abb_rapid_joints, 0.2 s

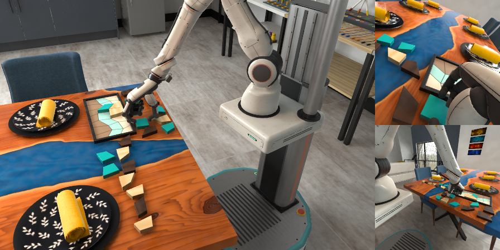R joints 56 27 125 -86 -38 79, 455 -308 16, 8 24 -97, 96 -28 1, 29, tips 23 31 156, 23 101 157, 9 61 105, -14 57 94, -30 55 85. Torso joints 504. Base. Camera 897 762 798, -44 -69 -57, -84 54 0
MoveAbsJ [55.6,27.3,124.6,-85.9,-38.3,79.4], vmax, fine, tool0;
g_MoveTo 29.2;
Set_thumb [22.5,31.0,155.7];
Set_index [23.2,101.5,156.9];
Set_middle [9.1,61.4,104.9];
Set_ring [-14.4,57.1,93.9];
Set_little [-30.3,55.2,84.6];
Set_torso [504.5];
Set_base [0.0,0.0,0.0];

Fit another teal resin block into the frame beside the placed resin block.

MoveAbsJ [55.5,27.7,124.6,-85.2,-38.2,78.6], vmax, fine, tool0;
g_MoveTo 29.1;
Set_thumb [22.5,30.8,155.7];
Set_index [23.4,101.7,156.8];
Set_middle [9.2,61.4,105.0];
Set_ring [-14.4,57.2,93.9];
Set_little [-29.9,55.1,84.7];
Set_base [0.0,0.1,0.0];
